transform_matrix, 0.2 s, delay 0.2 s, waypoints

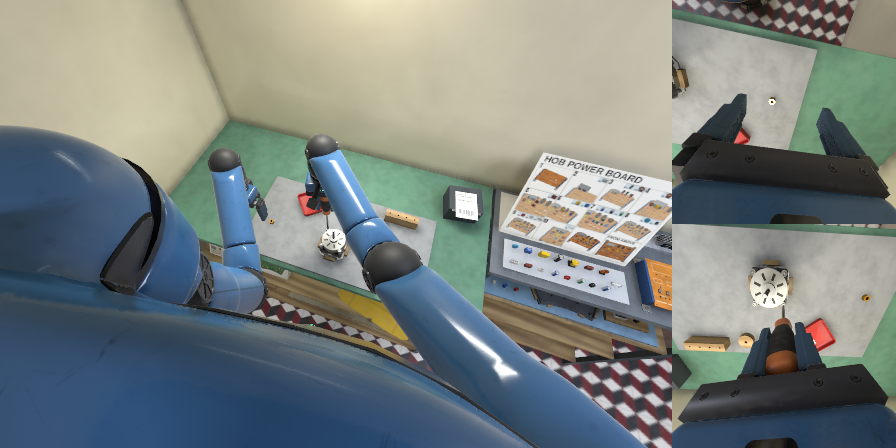R 490 251 223, 0 0 -100, -33 94 0, 30. L 400 480 165, 0 0 -100, -10 99 0, 94. Base. Head 25 60. Camera 89 28 912, 45 21 -87, 43 -90 0
right matrix: -0.945 -0.328 0.002 0.490 -0.328 0.945 -0.004 0.251 0.000 -0.005 -1.000 0.223; gripper: 0.030
left matrix: -0.995 -0.102 -0.001 0.400 -0.102 0.995 0.001 0.480 0.001 0.001 -1.000 0.165; gripper: 0.094
base: 0.000 0.000 0.000
head: 0.441 1.053

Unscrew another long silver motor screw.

right matrix: -0.288 -0.957 0.003 0.490 -0.957 0.288 -0.004 0.248 0.003 -0.004 -1.000 0.220; gripper: 0.025
left matrix: -0.995 -0.102 -0.002 0.400 -0.102 0.995 0.001 0.480 0.002 0.001 -1.000 0.164
base: 0.000 0.000 -0.001
head: 0.438 1.053
